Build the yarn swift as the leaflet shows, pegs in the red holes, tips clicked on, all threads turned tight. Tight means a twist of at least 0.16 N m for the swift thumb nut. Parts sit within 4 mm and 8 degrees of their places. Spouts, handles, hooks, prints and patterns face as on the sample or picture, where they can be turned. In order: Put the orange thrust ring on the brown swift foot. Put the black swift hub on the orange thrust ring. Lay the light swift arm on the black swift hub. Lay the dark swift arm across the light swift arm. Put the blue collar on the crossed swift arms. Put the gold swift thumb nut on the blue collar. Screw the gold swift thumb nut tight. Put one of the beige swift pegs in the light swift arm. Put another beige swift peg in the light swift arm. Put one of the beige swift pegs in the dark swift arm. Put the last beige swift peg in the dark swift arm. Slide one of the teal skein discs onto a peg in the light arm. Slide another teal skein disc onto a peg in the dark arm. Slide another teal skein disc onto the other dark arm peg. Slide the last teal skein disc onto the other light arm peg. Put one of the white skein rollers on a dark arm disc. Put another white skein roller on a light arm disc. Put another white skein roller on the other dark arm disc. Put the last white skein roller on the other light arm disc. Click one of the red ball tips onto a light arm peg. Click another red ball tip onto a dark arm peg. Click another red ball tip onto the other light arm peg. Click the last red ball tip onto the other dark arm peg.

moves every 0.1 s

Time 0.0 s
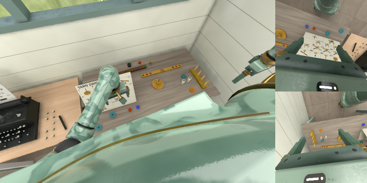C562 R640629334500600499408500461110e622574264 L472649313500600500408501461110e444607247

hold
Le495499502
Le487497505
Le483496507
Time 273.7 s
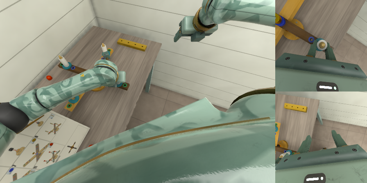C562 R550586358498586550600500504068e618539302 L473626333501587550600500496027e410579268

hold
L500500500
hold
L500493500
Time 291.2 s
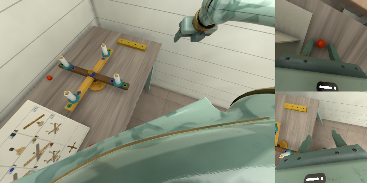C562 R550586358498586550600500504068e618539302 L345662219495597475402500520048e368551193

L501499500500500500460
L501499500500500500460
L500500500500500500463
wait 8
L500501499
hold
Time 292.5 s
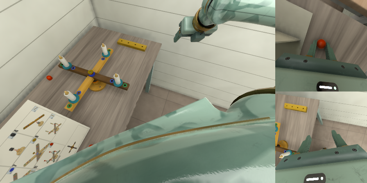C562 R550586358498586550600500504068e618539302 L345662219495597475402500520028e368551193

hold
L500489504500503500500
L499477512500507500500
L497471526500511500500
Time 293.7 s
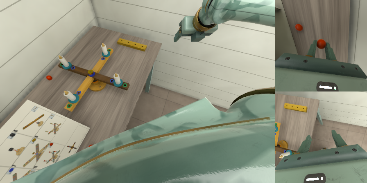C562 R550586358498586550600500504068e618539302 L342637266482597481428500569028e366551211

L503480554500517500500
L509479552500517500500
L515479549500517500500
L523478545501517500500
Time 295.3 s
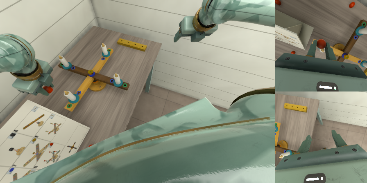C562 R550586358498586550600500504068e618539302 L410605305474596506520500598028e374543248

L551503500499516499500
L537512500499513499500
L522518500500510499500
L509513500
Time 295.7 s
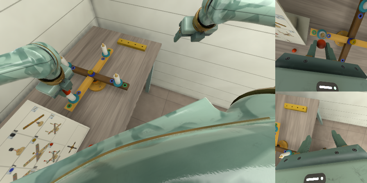C562 R550586358498586550600500504068e618539302 L424611305476597509537500593028e380547256

hold
L500500499
hold
L499500500
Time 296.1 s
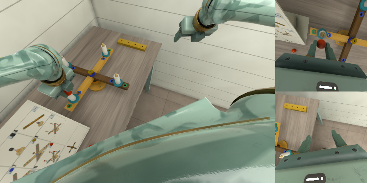C562 R550586358498586550600500504068e618539302 L424611305476597510537500593028e380548256

L491500503
L485500506
L484503506
L487505505
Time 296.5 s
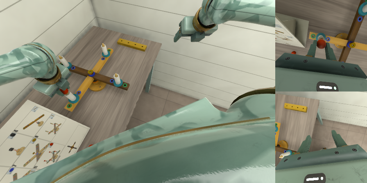C562 R550586358498586550600500504068e618539302 L419612307476597509537500593028e379548254

L493507503
L498508501
L500508500
L500508499501501500500
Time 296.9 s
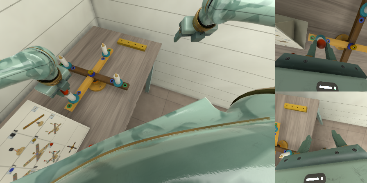C562 R550586358498586550600500504068e618539302 L417616308476597510537500593028e379551253

L499508498503501500500
L499507496504500499500
L499507495505499498500
L498507496505500498500
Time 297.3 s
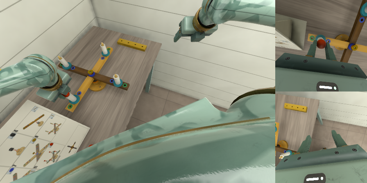C562 R550586358498586550600500504068e618539302 L417619307478596516537493593028e377554250

L499505497
L500501499501500499500
hold
hold
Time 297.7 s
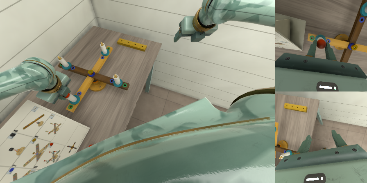C562 R550586358498586550600500504068e618539302 L417619306479596518537491592028e376555247

L500504500
L500506500
L500508500
L500511500
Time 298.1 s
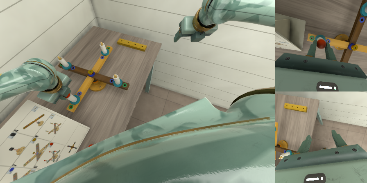C562 R550586358498586550600500504068e618539303 L417620307479596518537491592028e376555248

L500513500
L500514500
hold
hold
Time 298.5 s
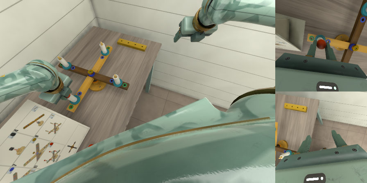C562 R550586358498586550600500504068e618540303 L417622307478596519537491592028e376556248

hold
L499503499
L499496499
L500493500496500500500
L501491502495500502500
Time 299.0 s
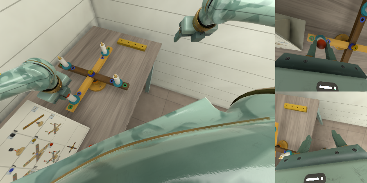C562 R550586358498587550600500504068e619539302 L417620307479596516537492593028e377555248

L502491503494500503500
L502493503495500502500
L501496502497500501500
L500498501499500501518
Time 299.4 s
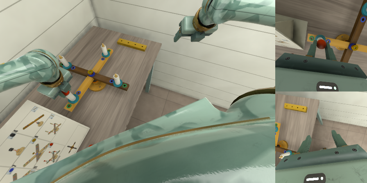C562 R550586358498586550600500504068e618539302 L417617308476597510537499593028e379552253

hold
hold
hold
L500497500
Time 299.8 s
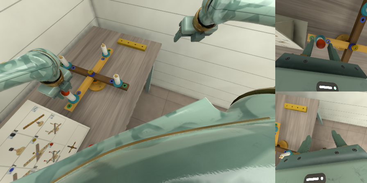C562 R550586358498586550600500504068e618539302 L417617308475596510537500593046e379552253

L500486499
L498476500500499500500
L486477502500492501500
L471484505500485502500
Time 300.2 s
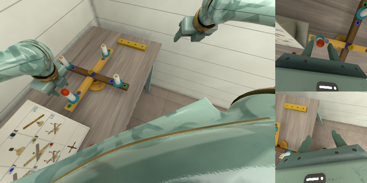C562 R550586358498586550600500504068e618539302 L415609309474596509533500594046e378547253

L462493507501482502500
L459500507501481502500
L458504503500481503500
L458506498500481503500
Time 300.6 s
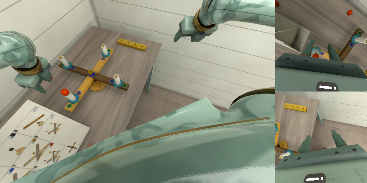C562 R550586358498586550600500504068e618539302 L398609311470595501506500600046e376545250

L460507491500481503500
L462509484500481503500
L465510478500481503500
L468511473500480503500
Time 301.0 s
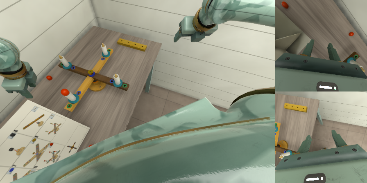C562 R550586358498586550600500504068e618539302 L382612305467594492477500597046e373545244

L472511469499481503500
L475511467499481503500
L478512466499481503500
L480514465499481503500
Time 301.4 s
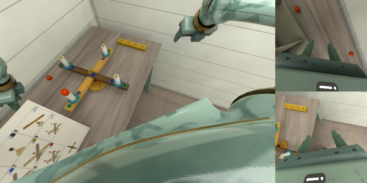C562 R550586358498586550600500504068e618539302 L370618292467593481450500587046e369546235

L482515464498481502500
L484516463498481502500
L486517463498481502500
L488518463498481502500
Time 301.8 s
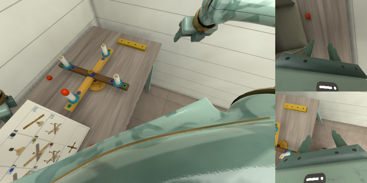C562 R550586358498586550600500504068e618539302 L364624278470591472430500572046e367547226

L489519463498481502500
L490519463498481501500
L492519463498481501500
L494520463498481501500
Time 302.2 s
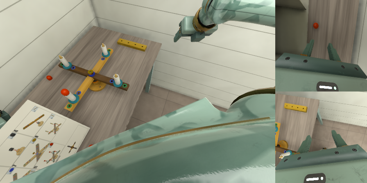C562 R550586358498586550600500504068e618539302 L359633260479589460411500545046e366549218

L494520463498481501500
L494521463497481501500
L494522465497481501500
L495522469498482500500
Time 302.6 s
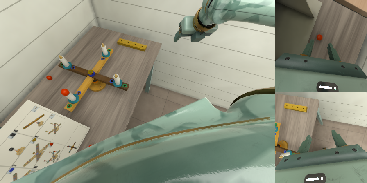C562 R550586358498586550600500504068e618539302 L356643245490587452402499518046e366552212

L497522478499486500500
L498520488499491500500
L499512495
L500504499
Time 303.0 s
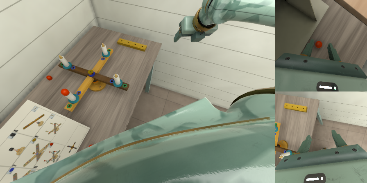C562 R550586358498586550600500504068e619539302 L355651238498586450400500503046e367555212

hold
hold
L503505500
L505512500
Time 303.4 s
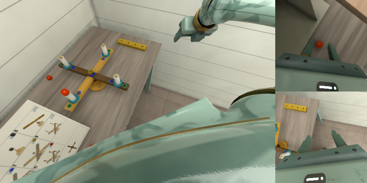C562 R550586358498586550600500504068e618539302 L356652238498587450400500504046e367555213

L504517500500499500500
L501518500
L500517500
L500512500
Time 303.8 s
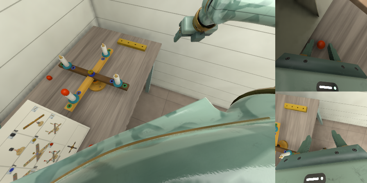C562 R550586358498586550600500504068e618539302 L356660238498586450400500503046e368560216

L500506500
L500502500
hold
L500500500500500500460
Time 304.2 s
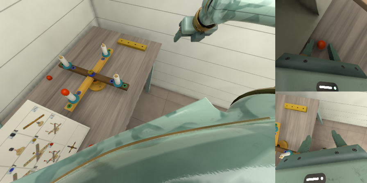C562 R550586358498586550600500504068e618539302 L356661238498587450400500503046e368561217

L500499500500500500460
L500499500500500500465
hold
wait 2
L500490500500504500500
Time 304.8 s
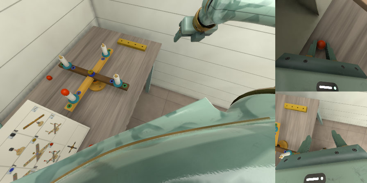C562 R550586358498586550600500504068e618539302 L356661238498586450400500503028e368561217

L500479501500508500500
L500471505500513500500e494480492
L500469510500516500500e495482494
L501470517500518500500
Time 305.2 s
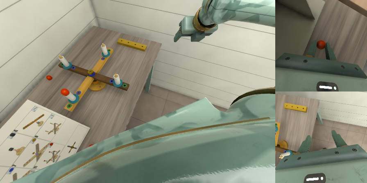C562 R550586358498586550600500504068e618539302 L356650241489587452402499521028e366554213

L502473522499519500500
L503476527499520500500
L504480530500520500500
L505483532500519500500
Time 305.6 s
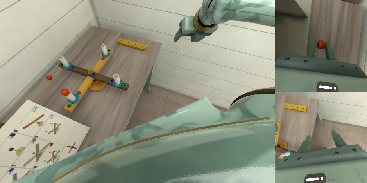C562 R550586358498586550600500504068e618539302 L357639252476587457412499548028e366551216

L505486533500519500500
L505488534500519500500
L505489535500519500500
L506491536500520500500
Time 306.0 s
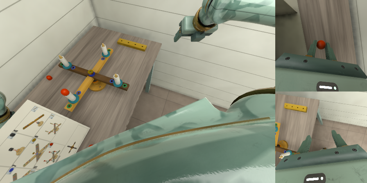C562 R550586358498586550600500504068e618539302 L360634266465587465429500571028e367551223

L506493536500520500500
L506493536500519500500
L506494537500519500500
L507494537500520500500
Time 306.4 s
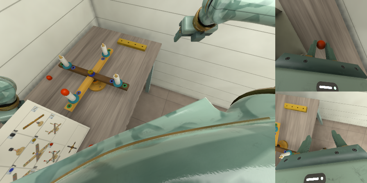C562 R550586358498586550600500504068e618539302 L362631282456587476453500588028e369552232

L507494536501520500500
L509494536501519500500
L511494536501519500500
L513494535501520501500e507498518
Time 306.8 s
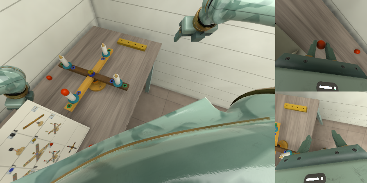C562 R550586358498586550600500504068e618539302 L366629298451587490480500598028e372553240

L515493534500520500500e507498517
L517493532500519500500e507500515
L519493531500519500500
L522493530501520500500
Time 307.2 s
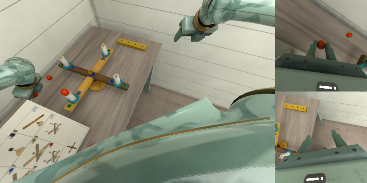C562 R550586357498586550600500504068e618539302 L373626312450586505510500600028e375552247

L523493526501518500500
L515495515500511500500
hold
L500500500
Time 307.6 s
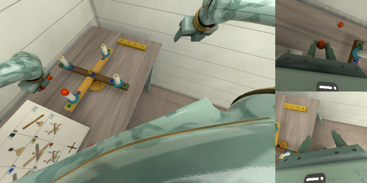C562 R550586357498586550600500504068e618539302 L380624320452587513527500596028e377552250

hold
L501499501500501500500
L511497509500508500500
L522495517500515500500
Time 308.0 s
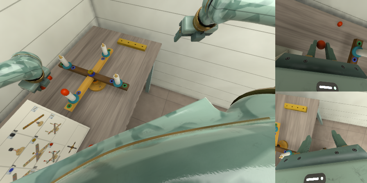C562 R550586358498586550600500504068e619539302 L381623321453587516532500595028e377553251

L530494519501519500500
L533493517501520500500
L534493513500520500500
L535493510500519500500
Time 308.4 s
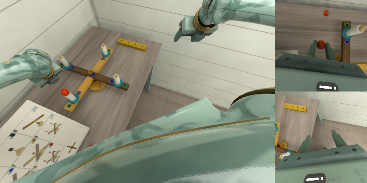C562 R550586358498586550600500504068e618539302 L395621328459586529557500582028e380553254

L536493508500519500500
L537493506500519500500
L538494503500520499500
L537494500500519500500
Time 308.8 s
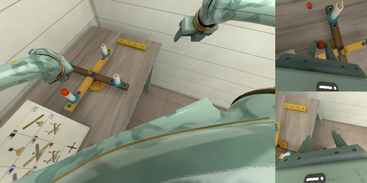C562 R550586357498586550600500504068e618539302 L411618331469586539578500562028e381553257

L537495499500519500500e504496506
L537495498500520500500
L538494497500520499500
L538494497500519499500
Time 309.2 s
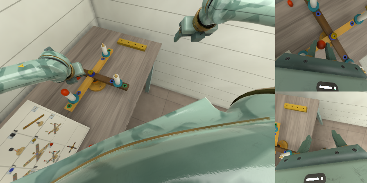C562 R550586358498586550600500504068e618539302 L427616330481586547593500537028e383552259

L538494497500519500500
L538494496500520500500
L538494496500520500500
L538494496500520500500
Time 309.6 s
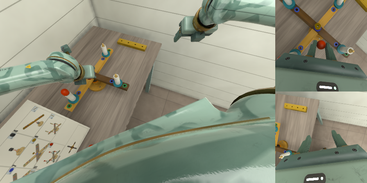C562 R550586358498586550600500504068e618539302 L443614329496586550600500508028e386552263

L537495496500519500500
L538495496500519499500
L537495495500519499500
L535494495500518500500
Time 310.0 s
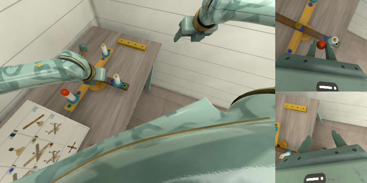C562 R550586358498586550600500504068e618539302 L459611327510586549598500480028e390551267

L530495496500515500500
L523497497500512500500
L512498498
L503499499500502499500
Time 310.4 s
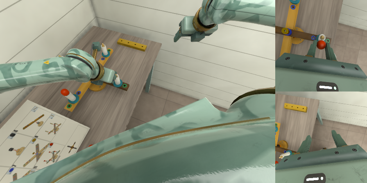C562 R550586358498586550600500504068e618539302 L469610326518586547593501463028e394551270

hold
hold
L504500508
L508500515499500501500
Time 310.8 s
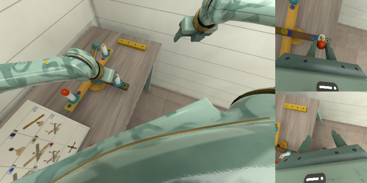C562 R550586358498586550600500504068e618539302 L470610327519586547593500463028e395551271

L508503516
L506505513
L503507507
L500507502
